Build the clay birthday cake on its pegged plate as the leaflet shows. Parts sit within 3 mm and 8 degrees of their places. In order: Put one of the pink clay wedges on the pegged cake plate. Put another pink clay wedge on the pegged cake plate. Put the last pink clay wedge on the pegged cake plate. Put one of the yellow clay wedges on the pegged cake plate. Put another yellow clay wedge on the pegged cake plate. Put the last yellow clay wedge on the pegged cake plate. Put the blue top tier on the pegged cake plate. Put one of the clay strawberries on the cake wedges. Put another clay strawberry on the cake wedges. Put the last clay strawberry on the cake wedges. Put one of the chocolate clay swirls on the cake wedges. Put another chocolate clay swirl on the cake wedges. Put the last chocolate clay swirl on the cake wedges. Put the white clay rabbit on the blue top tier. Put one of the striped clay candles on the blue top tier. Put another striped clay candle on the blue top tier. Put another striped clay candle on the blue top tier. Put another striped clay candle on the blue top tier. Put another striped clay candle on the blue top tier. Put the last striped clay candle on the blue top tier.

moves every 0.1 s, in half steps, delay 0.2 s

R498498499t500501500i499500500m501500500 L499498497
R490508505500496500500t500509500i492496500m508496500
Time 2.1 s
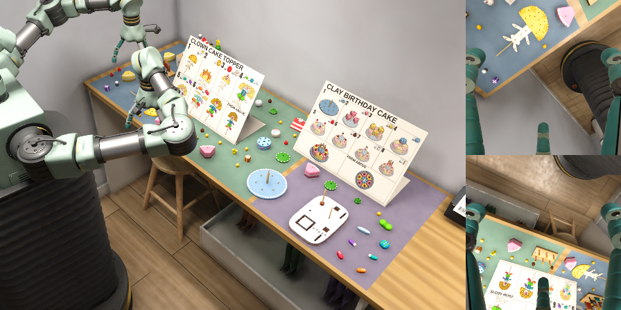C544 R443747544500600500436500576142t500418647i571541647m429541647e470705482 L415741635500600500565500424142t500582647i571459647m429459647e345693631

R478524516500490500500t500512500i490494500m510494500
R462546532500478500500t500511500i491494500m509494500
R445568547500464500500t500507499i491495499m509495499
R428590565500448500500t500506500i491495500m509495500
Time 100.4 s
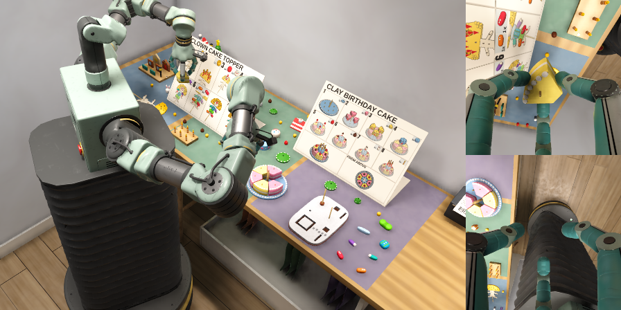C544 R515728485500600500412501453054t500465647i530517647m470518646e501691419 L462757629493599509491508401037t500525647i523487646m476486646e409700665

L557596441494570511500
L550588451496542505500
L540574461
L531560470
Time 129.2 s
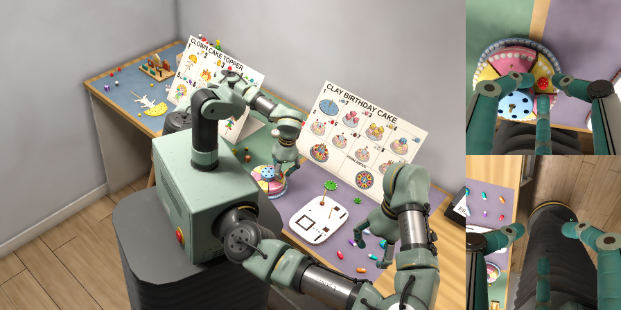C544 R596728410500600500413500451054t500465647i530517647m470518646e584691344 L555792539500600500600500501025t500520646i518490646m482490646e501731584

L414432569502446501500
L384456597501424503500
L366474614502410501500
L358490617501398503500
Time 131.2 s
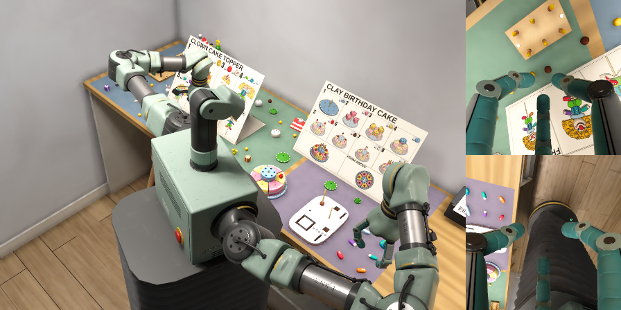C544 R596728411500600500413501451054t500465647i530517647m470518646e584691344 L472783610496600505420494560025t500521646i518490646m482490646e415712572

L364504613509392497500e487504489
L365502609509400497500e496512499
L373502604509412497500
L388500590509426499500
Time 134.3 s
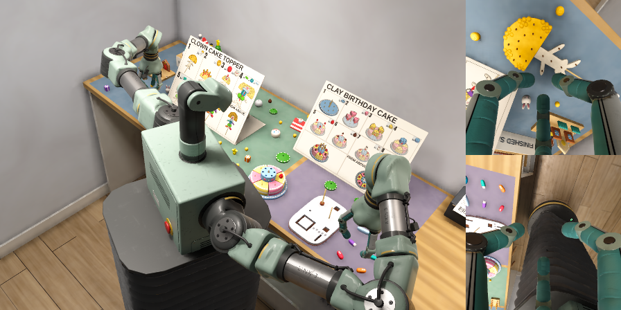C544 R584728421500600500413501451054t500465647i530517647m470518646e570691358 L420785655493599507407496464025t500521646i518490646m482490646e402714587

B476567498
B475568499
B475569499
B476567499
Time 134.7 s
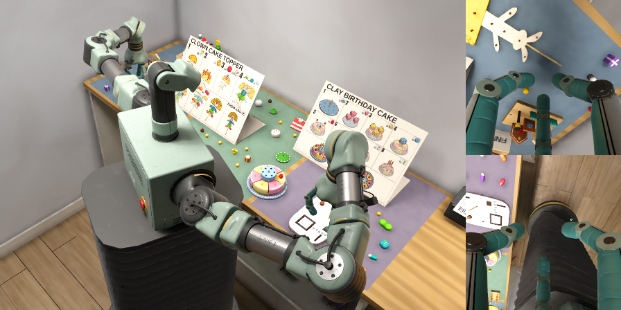C544 R564728440500600500413501451054t500465647i530517647m470518646e549691376 L401785674493599507406496465025t500521646i518490646m482490646e382714606

B478563499
B480557499
B481551499
B484543499
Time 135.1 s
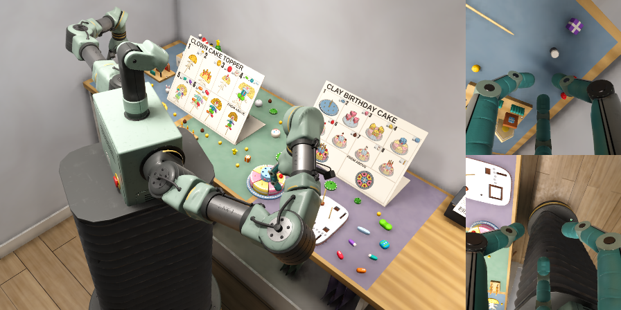C544 R543728460501600500413501451054t500465647i530517647m470518646e529691395 L381785694493600507406496465025t500521646i518490646m482490646e363714625

B488533499
B492523500
B496512500
hold
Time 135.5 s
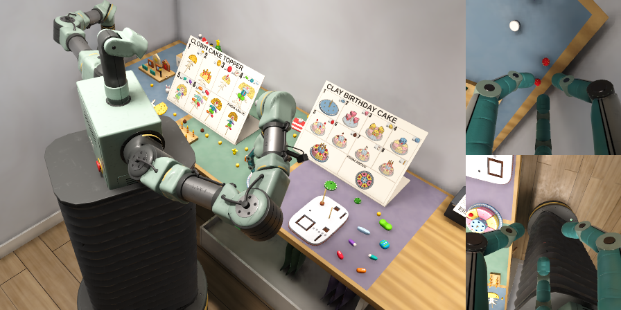C544 R531728471501600500413501452054t500465647i530517647m470518646e518691405 L369785706493600507406496465025t500521646i518490646m482490646e352714636

hold
hold
hold
hold
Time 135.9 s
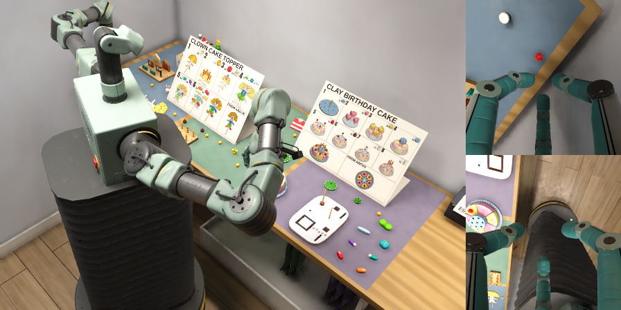C544 R531728472500600500412500452054t500465647i530517647m470518646e517691406 L369784707493599507406496465025t500521646i518490646m482490646e351714637

hold
hold
hold
L499498496
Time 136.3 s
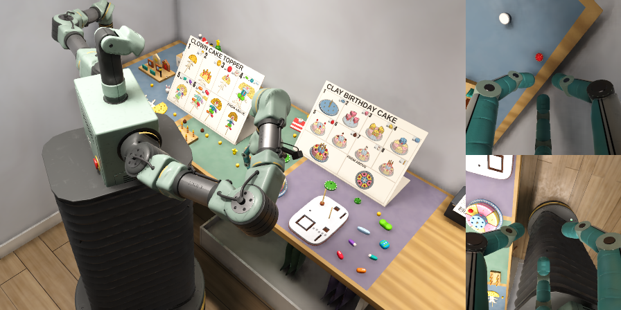C544 R530728472501600500413501452054t500465647i530517647m470518646e518691406 L368785707493599507406496465025t500521646i518490646m482490646e352714637

L500510494
L499528491
L501548492
L500564494
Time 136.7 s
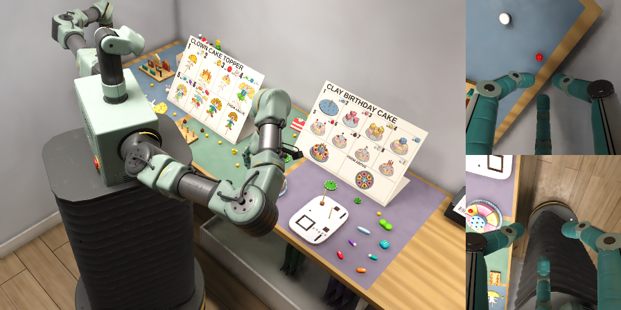C544 R530728472500600500412501452054t500465647i530517647m470518646e518691406 L368786707493599507406496465025t500521646i518490646m482490646e352714637

R499498497 L500572494
L499574496
L499566497
L499558497
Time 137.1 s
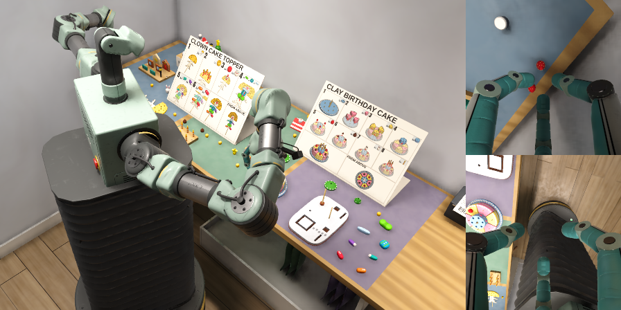C544 R530728472500600500413501452054t500465647i530517647m470518646e518691406 L368795706493599507406496465025t500521646i518490646m482490646e353716638

L499544497
L499532497
L499520497
hold
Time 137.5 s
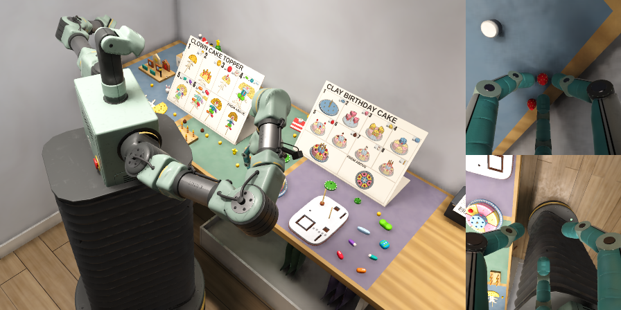C544 R530728472500600500413501452054t500465647i530517647m470518646e518691406 L368804706493599507406496465025t500521646i518490646m482490646e356718640

hold
hold
L499496497
hold
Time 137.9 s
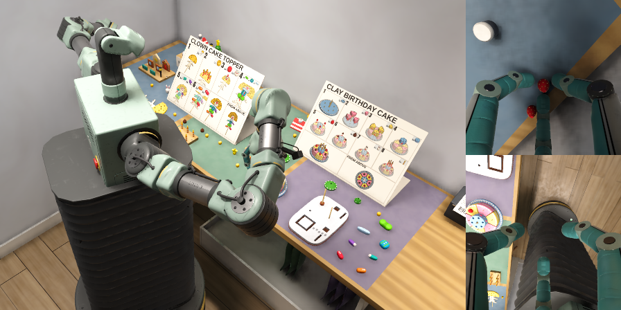C544 R530728472500600500413501452054t500465647i530517647m470518646e518691406 L368807706493599507406496465025t500521646i518490646m482490646e357718640

Lt500496500i497501500m503502500
Li497502500m504502500
Lt500496500i497502500m504502500
Lt500496500i497502500m504502500
Lt500496500i497502500m504502500
Lt500496500i496502500m504503500
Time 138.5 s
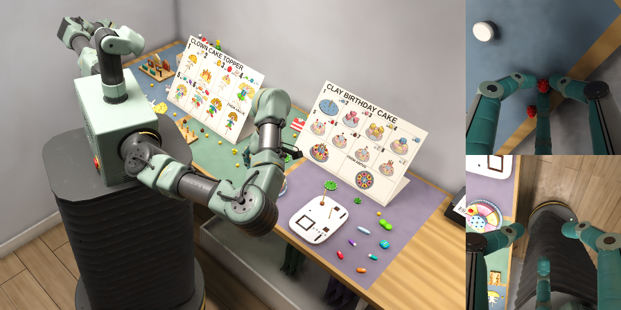C544 R530728472500600500413501452054t500465647i530517647m470518646e518691406 L368807706493599507406496465017t500516646i515491646m486492646e357718640

Lt500496500m504503500
Lt500499499i499500499m502501499
Lt500496498i495503497m506503497
Lt500494497i492505496m508505495
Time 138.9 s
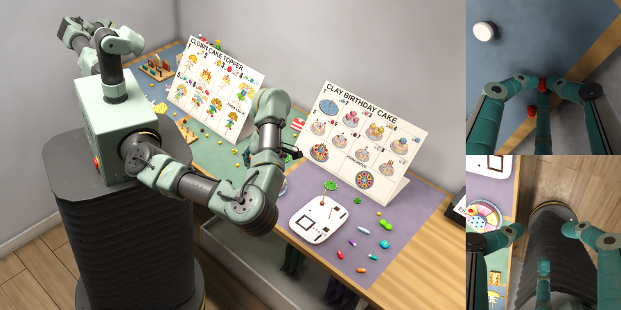C544 R530728472500600500413501452054t500465647i530517647m470518646e518691406 L368806706493599507406496465011t500513647i513492647m489493647e356718640

hold
hold
L499480497m507504496
L501462496i493503496
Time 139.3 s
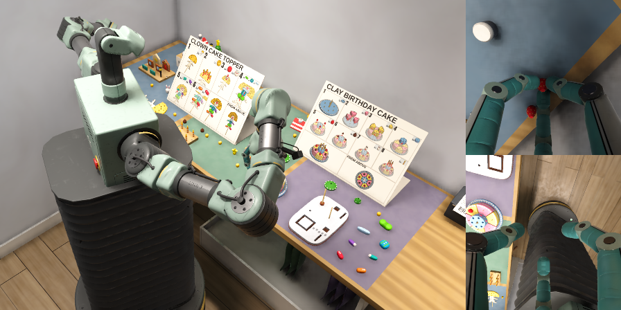C544 R530728472500600500413501452054t500465647i530517647m470518646e518691406 L368806706493599507406496465009t500512646i512493646m489494646e357718640

L507436492500506500500
L517418480499512502500e467484479
L544414456497526501500e461480472
L574422428495536503500e458478467
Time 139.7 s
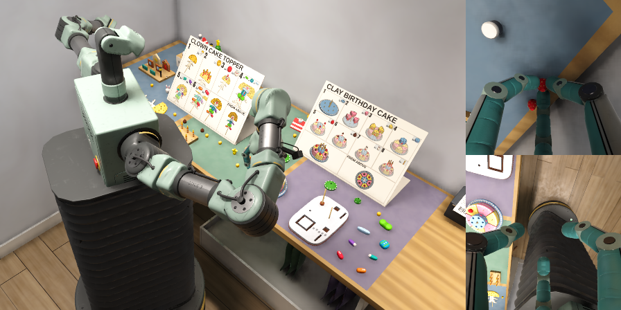C544 R530728472500600500413500452054t500465647i530517647m470518646e518691406 L369800706493599507406496467009t500512646i512493646m489494646e354716638

L604442402493550502500e465478472
L620460384493558502500e477484482
L630476374493564502500
L633484371493570502500
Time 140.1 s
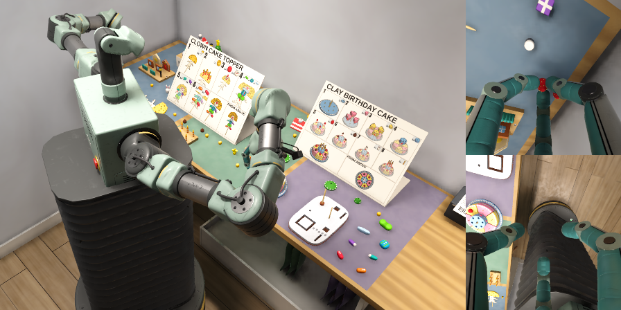C544 R530728472501600500413501452054t500465647i530517647m470518646e518691406 L382790694493600506401494488009t500512646i512493646m490494646e348713634

L634490369491574501500
L634492369492578499500
L634492367490582499500
L634494367490584499500
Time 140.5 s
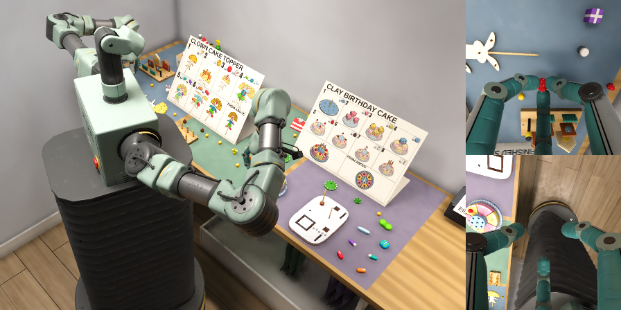C544 R530728472500600500413501452054t500465647i530517647m470518646e518691406 L402789675494600505403493525009t500512646i512493646m489494646e349712635

L634494367490586499500
L634494369492588499500
L634494369492590499500t500495497i494504497m507503496
L634494369492592497500
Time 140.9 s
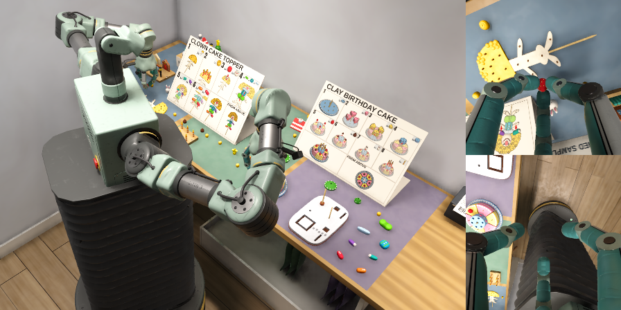C544 R530728472500600500413501452054t500465647i530517647m470518646e518691406 L423788656496600503423495564009t500512646i512493646m489494646e358713641

L634494369492594497500
L634494369493596496500
L634492369493596496500e665540544
L633492371493596496500
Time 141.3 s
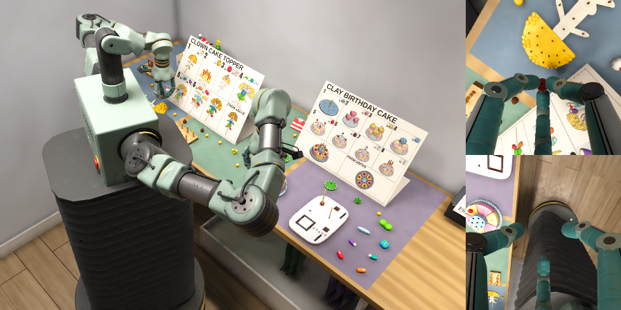C544 R530728472500600500413501452054t500465647i530517647m470518646e518691406 L443788637497600501461498592009t500512646i513493646m490494646e376720649

L633492371493594496500
L633492371494594494500
L634494369496594494500
L634492369496592492500
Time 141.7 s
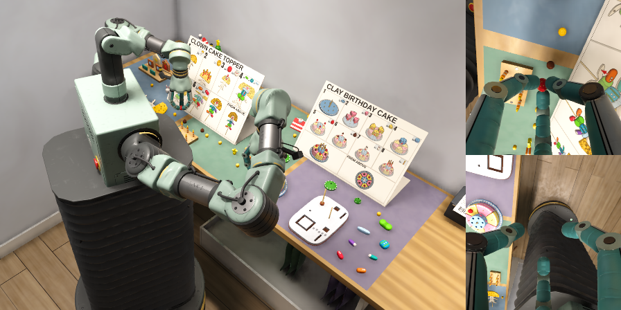C544 R530728472500600500413500452054t500465647i530517647m470518646e518691406 L463787618499600498509502600009t500512646i513494646m490494646e402725653

L634494369496592492500
L633492371496590492500
L633494371496588492500
L633492371496584492500e673486422
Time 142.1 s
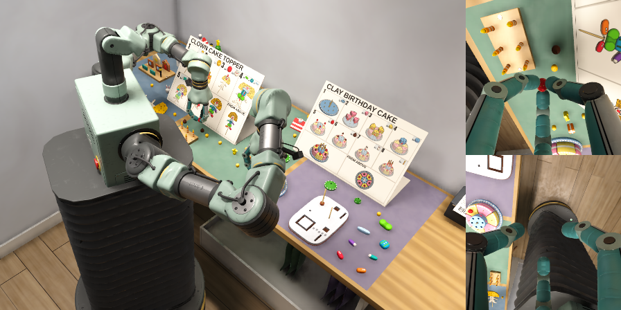C544 R530728472500600500413500452054t500465647i530517647m470518646e517691406 L484786599501600496554503584009t500512646i513494646m490494646e431727649

L634494369497582491500e665486409
L633494371497578491500
L633494371499574491500
L630494374499570491500
